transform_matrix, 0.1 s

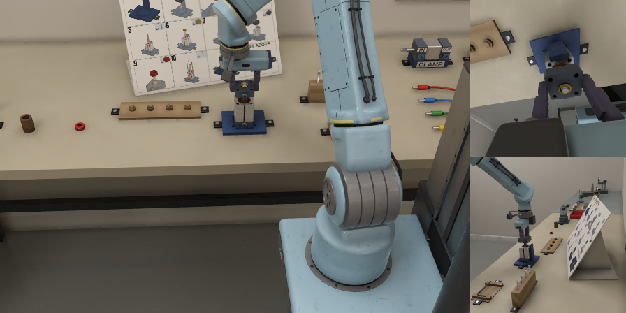R 260 -452 120, -1 0 -100, -100 1 1, 46. Camera 323 706 901, -4 -75 -66, -100 5 1
matrix: -0.009 -1.000 -0.005 0.260 -1.000 0.009 0.000 -0.452 0.000 0.005 -1.000 0.120; gripper: 0.046

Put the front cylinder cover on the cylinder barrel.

matrix: -0.008 -1.000 -0.006 0.260 -1.000 0.008 0.000 -0.452 0.000 0.006 -1.000 0.115; gripper: 0.037
